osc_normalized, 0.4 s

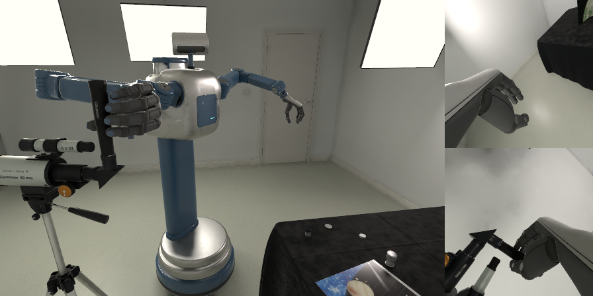R 621 -833 657, 30 -95 0, 95 30 -4, 24, tips 22 41 176, 30 86 178, 6 87 178, -18 87 173, -39 84 155. L 461 658 388, 0 0 -100, -87 -49 0, 40, tips 21 -36 177, 30 -97 178, 6 -97 178, -17 -98 173, -39 -101 155. Camera 1096 -1064 765, -58 75 -32, 80 60 -1

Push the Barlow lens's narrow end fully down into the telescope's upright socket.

[0.001, 0.004, -0.006, 0.000, 0.000, 0.000, 0.87, 0.000, 0.000, 0.000, 0.000, 0.000, 0.000, 0.000, 0.000, 0.000, 0.000, 0.000, 0.000, 0.000, 0.000, 0.000, -0.002, 0.001, 0.000, 0.000, 0.000, 0.000, 0.41, 0.000, 0.000, 0.000, 0.000, 0.000, 0.000, 0.000, 0.000, 0.000, 0.000, 0.000, 0.000, 0.000, 0.000, 0.000]
